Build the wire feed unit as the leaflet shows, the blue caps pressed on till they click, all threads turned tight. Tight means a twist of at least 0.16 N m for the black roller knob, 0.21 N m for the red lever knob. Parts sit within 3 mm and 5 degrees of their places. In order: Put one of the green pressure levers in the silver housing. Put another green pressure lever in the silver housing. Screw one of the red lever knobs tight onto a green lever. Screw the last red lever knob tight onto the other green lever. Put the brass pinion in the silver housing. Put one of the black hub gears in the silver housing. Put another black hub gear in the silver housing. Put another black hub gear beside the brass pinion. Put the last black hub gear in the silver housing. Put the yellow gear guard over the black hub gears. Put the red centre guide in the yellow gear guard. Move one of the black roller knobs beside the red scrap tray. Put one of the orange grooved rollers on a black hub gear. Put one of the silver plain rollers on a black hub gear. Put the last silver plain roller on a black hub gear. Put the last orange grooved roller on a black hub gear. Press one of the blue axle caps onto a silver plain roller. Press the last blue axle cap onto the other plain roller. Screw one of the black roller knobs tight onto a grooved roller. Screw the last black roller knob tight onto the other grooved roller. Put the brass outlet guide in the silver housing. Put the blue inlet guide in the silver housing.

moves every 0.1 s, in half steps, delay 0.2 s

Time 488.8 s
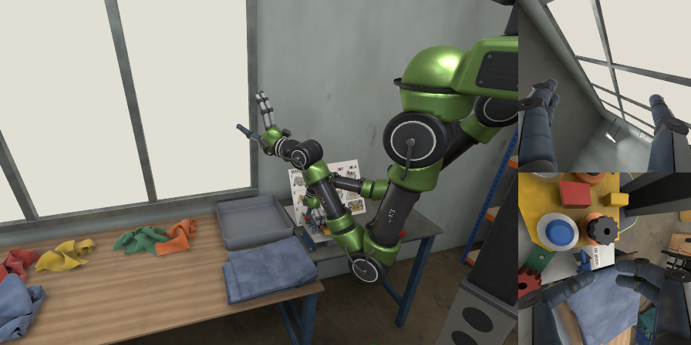C528 R563708506514589457528454415026t500478629i512521630m488521631e635639473 L492566467441438552454579541126t500575645i512426647m488426647e578649392

R502502499
R502504499
hold
R502502499
hold
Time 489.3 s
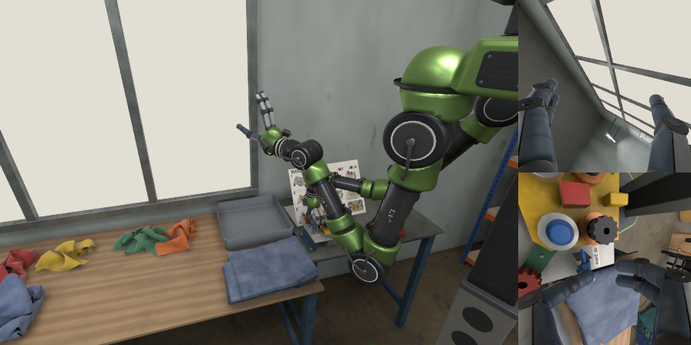C528 R563708506514589457528454415026t500478629i512521630m488521631e635639473 L492566467441438552454579541126t500575645i512426647m488426647e578649392

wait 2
R504498498
R504494498
R504488498
R502484499t500499500
R502486499
hold
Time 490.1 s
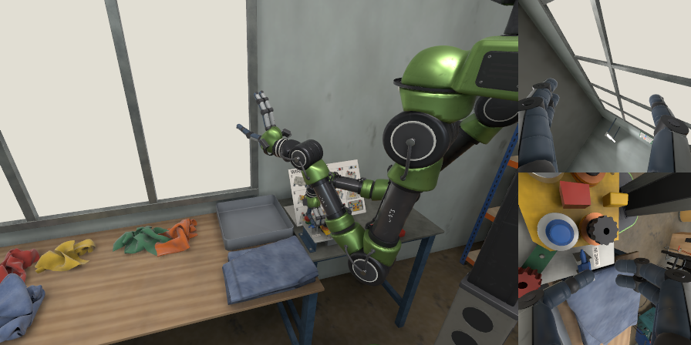C528 R563707506514589457528455415026t500478630i512521630m488521631e635639473 L492566467441438553454579541126t500575645i512426647m488426647e578649392

hold
hold
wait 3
R505480497503500501500
R511462494505500502500t500498500i500503500m500503500
R521438489514500506500
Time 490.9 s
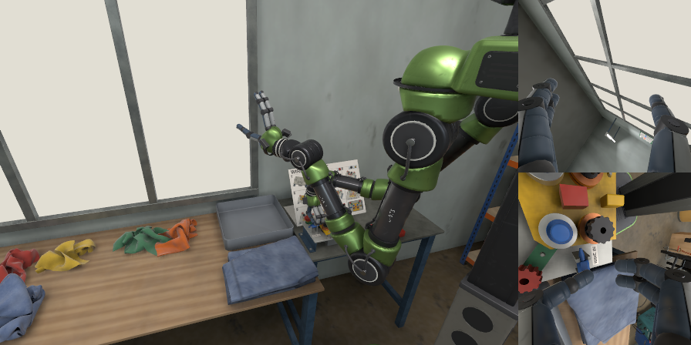C528 R563706506514589457528455415027t500477629i512521630m488521631e636639473 L492566467441438552454579541126t500575645i512426647m488426647e578649392

R535422481523500509500t500496500i500504500m500504500
R546414476530500509500t500496500i500504500m500504500
R553412472533500512500t500496500
R555414471535500511500t500496500i500504500m500504499
R555416471535500511500t500497500i500504500m500504499
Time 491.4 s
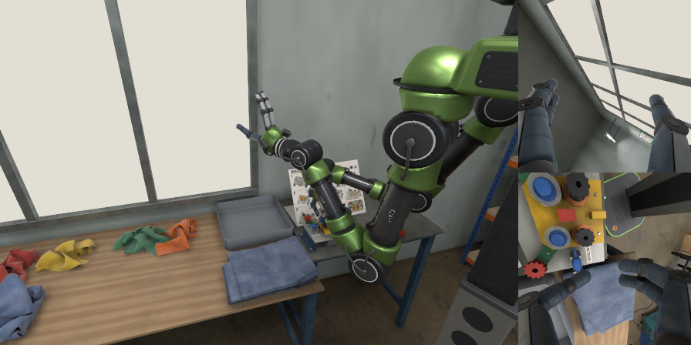C528 R569692503509595471530470409037t500472630i512526630m488526631e646645465 L492566467441438552454579541126t500575645i512426647m488426647e578649392

R551422473533500512500t500496500i500504500m500504500
R548428475531500511500t500496500i500504500m500504500
R541440479525500509500t500497501i500503501m500503501
R532452483521500505500t500498501
R523468488513500504500
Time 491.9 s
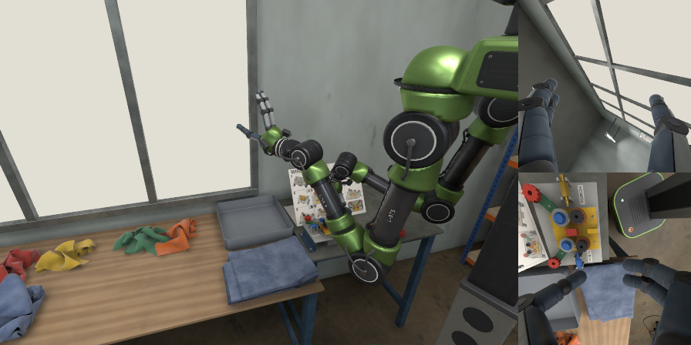C528 R578677498501600493531493405048t500467630i512532631m488531631e659649457 L492566467441438552454579541126t500575645i512426647m488426647e578649392

R516478492510500502500i500501501m500501501
R511488494
hold
hold
hold
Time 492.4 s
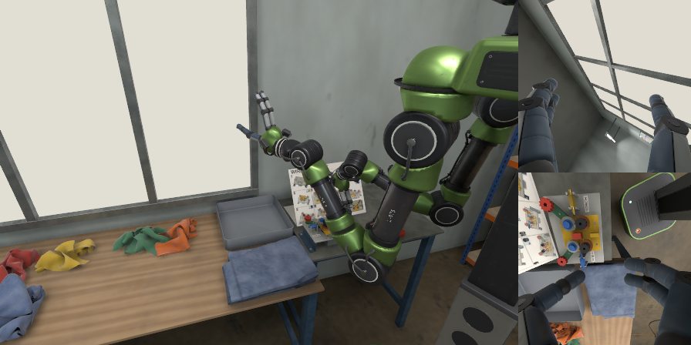C528 R581672497500600500531500405050t500466631i512533632m488533632e663649455 L492566467441438553454579541126t500575645i512426647m488426647e577649392

R502498499
hold
hold
hold
hold
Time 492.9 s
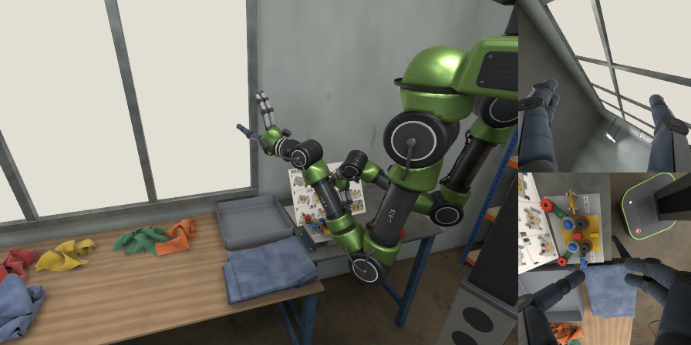C528 R581672497500600500531500405050t500466631i512533632m488533632e663649455 L492566467441438552454579541126t500575645i512426647m488426647e578649392

hold
hold
hold
hold
hold
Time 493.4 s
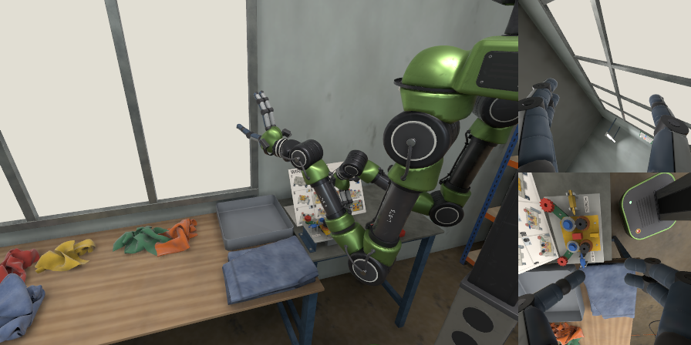C528 R581672497500600500531500405050t500466631i512533632m488533632e663649455 L492566467441438553454579541126t500575645i512426647m488426647e578649392

done
